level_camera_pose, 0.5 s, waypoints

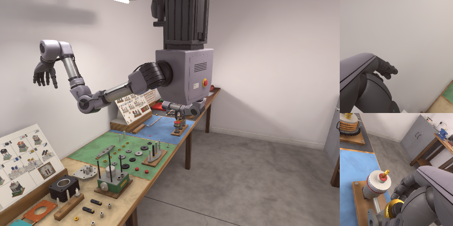R 90 690 1713, -1 100 1, 93 1 36, 36, tips 18 21 124, 22 69 125, 5 74 126, -12 42 56, -28 39 51. L -646 248 1107, 0 100 0, 80 0 -60, 96, tips 15 12 123, 26 -105 124, 5 -106 125, -16 -106 122, -40 -102 103. Base. Camera 1618, 0 35 94, 100 0 0
R523673678499600501593501536036t500500500i500500500m500500500r500500500l500500500 L338562527500600500580500440096t500500500i500500500m500500500r500500500l500500500 B500500500

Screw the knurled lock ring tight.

R523673677500600500599500515022t502525493i499489497m500482494r500501500 L339562526500600500580500440096
